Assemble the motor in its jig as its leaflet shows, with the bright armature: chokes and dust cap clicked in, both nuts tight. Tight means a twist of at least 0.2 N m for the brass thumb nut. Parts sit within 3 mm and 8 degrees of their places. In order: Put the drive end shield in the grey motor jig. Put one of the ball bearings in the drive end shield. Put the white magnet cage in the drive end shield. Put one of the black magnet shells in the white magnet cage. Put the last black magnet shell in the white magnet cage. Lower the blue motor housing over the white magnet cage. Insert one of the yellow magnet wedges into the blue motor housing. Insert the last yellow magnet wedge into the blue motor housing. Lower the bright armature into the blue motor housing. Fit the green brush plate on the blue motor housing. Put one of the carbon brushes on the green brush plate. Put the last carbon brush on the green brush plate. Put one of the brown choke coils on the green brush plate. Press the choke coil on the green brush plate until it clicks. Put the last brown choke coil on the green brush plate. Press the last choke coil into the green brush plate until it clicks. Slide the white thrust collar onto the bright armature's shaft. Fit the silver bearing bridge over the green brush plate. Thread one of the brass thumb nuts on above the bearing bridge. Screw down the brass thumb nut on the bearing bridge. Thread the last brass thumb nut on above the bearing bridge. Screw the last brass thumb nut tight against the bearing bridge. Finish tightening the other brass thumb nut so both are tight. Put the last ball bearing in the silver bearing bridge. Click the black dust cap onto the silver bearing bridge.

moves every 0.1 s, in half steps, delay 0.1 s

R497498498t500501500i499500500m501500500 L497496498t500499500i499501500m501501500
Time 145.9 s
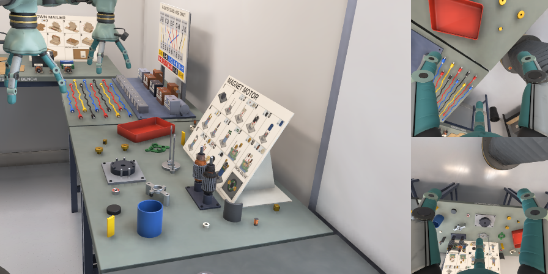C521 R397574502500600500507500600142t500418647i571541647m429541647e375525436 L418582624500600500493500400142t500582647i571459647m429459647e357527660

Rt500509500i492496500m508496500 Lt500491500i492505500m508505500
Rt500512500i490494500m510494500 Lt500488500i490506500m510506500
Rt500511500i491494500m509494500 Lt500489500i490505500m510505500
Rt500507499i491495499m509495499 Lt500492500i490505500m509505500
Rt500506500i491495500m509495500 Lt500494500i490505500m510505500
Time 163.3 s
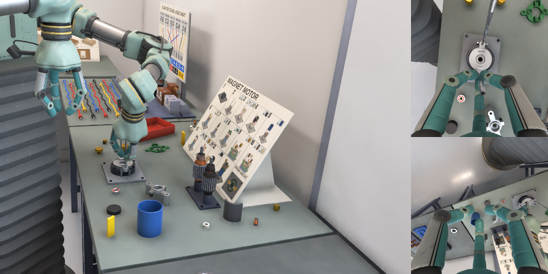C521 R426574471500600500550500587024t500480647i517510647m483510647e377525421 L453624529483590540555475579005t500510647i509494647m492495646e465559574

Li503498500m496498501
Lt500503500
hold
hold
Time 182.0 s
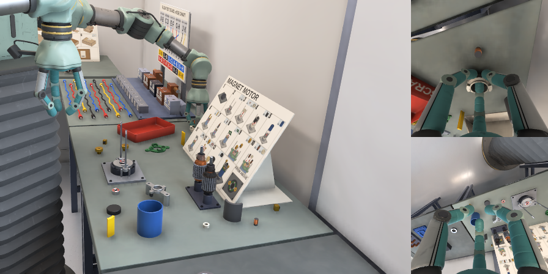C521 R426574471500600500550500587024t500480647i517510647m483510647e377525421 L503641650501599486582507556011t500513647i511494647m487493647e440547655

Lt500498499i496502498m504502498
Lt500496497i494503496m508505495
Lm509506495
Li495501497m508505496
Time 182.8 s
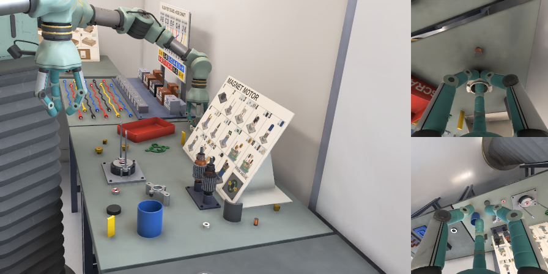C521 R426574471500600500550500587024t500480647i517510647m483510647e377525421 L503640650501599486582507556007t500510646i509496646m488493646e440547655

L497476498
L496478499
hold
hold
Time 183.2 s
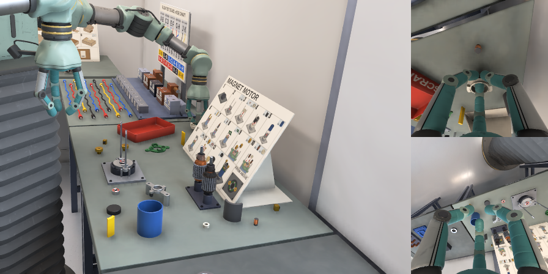C521 R426574471500600500550500587024t500480647i517510647m483510647e377525421 L503637650501599486582507557007t500510646i509495646m487493647e439545656

hold
hold
L492480484500506500500
L484460467501512498500
L473432442501520498500
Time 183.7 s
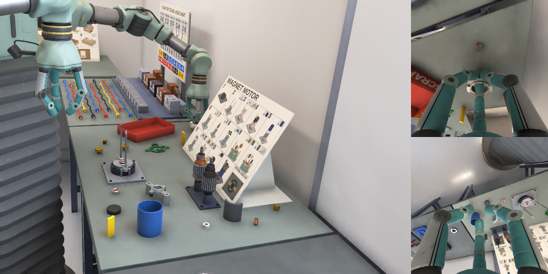C521 R426574471500600500550500587024t500480647i517510647m483510647e377525421 L502636649501599486583507555007t500510646i509495646m487493647e439545657

L465410421503526500500t499498499m508505495
L460398408503532500500
L457392404503534500500
L459392402502534501500
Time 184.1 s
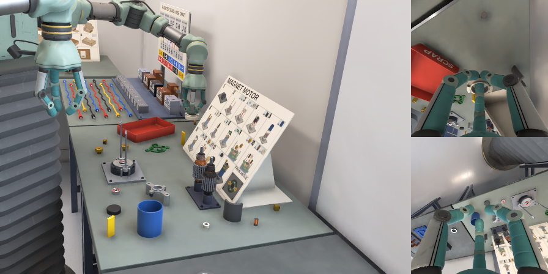C521 R426574471500600500550500587024t500480647i517510647m483510647e377525421 L497622636500599487590506542007t500511646i509495646m488493646e434539662

L457392401502534501500
L456396399500536500500i496499499
L453402393500536500500
L448420386500540500500
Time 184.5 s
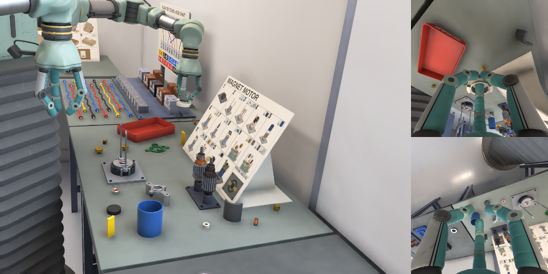C521 R426574471500600500550500587024t500480647i517510647m483510647e377525421 L490605620497599488597505524007t500511646i509495646m488493646e431536663

L445442376502544501500
L444466368502546501500
L442484364500546503500e563506449
L440492363499548502500e568504438
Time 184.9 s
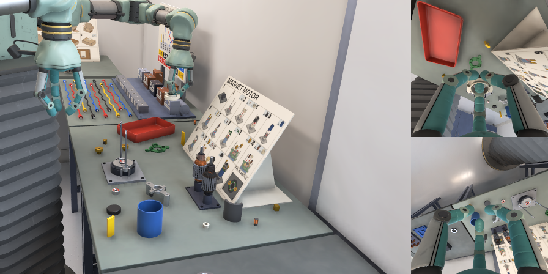C521 R426574471500600500550500587024t500480647i517510647m483510647e377525421 L482597600495599490600505500007t500511646i509495646m488493646e436536660

L438496361499548502500
L438496361499548502500
L438496361499548502500
L438496361499548502500
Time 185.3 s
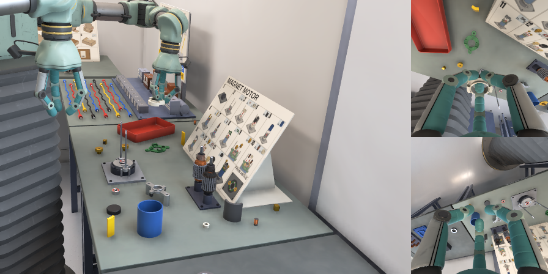C521 R426574471500600500550500587024t500480647i517510647m483510647e377525421 L472596578491599492596506473007t500511646i509495646m488493646e447537649

L438498361498548503500
L440498363496548502500
L442502367496546502500
L447518384496540502500
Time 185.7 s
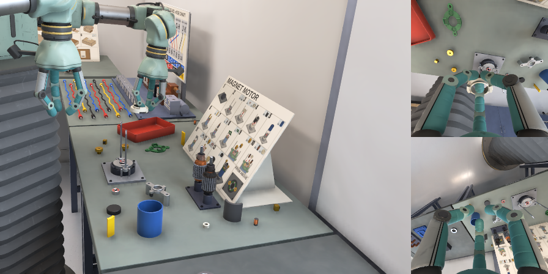C521 R426574471500600500550500587024t500480647i517510647m483510647e377525421 L463596556488599494585507448007t500511646i509495646m488493646e459539631

L458542407498532503500
L471580440499520502500
L484608467497512500500
L491628489
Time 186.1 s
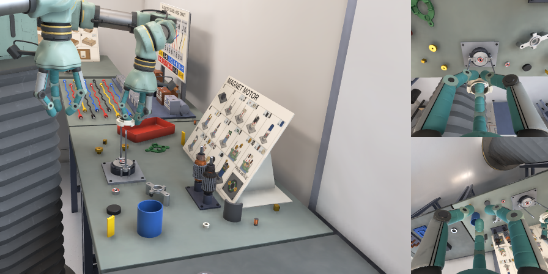C521 R426574471500600500550500587024t500480647i517510647m483510647e378525421 L456605541486599496575508435007t500511646i509495646m488493646e465544615

L497628498e491566489
L497608500
L497578500
L497544500
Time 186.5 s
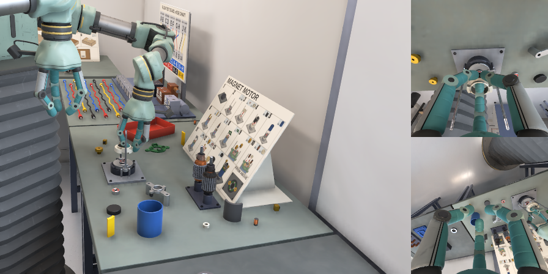C521 R426574471500600500550500587024t500480647i517510647m483510647e378525421 L456625540486599495574507433007t500511646i509495646m488493646e464554613

hold
hold
L497498500
hold
hold
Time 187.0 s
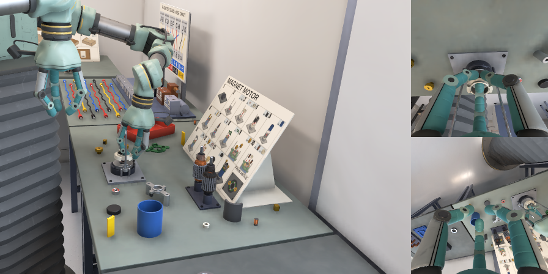C521 R426574471500600500550500587024t500480647i517510647m483510647e377525421 L456629540486599495574507433007t500511646i509495646m488493646e464557613

L500504500500504503500
L504508501501508506500
L504512501499508509500
L503512500
L500510500498502506500
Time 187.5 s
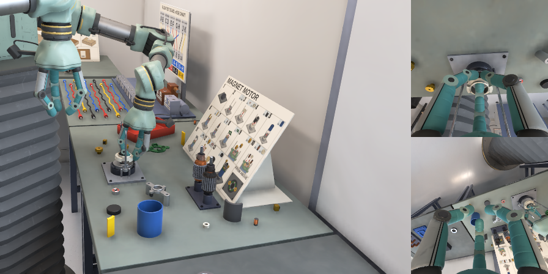C521 R426574471500600500550500587024t500480647i517510647m483510647e378525421 L456630540482598495571509431007t500511646i509495646m488493646e464558612

L497506500
L493502500
L491500499
L490498498501500496500
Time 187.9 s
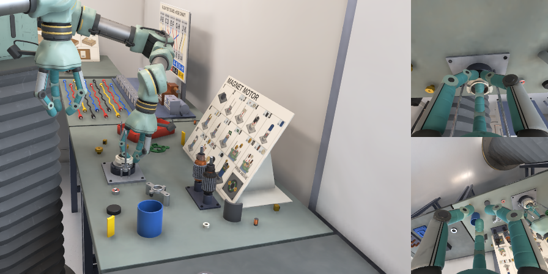C521 R426574471500600500550500587024t500480647i517510647m483510647e378525421 L456632540480598495571510430007t500511646i509495646m488493646e463559612

L491498496502500494500
L490496498504500488500
L492496497506500485500
L494496498506500485500
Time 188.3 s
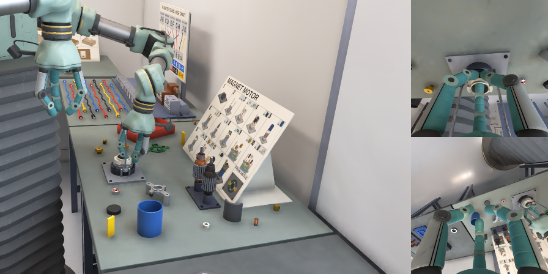C521 R426574471500600500550500587024t500480647i517510647m483510647e378525421 L455632540485599496571508431007t500511646i509495646m488493646e464559611

L494496498504500488500
L498496499
hold
L500496500500500500500
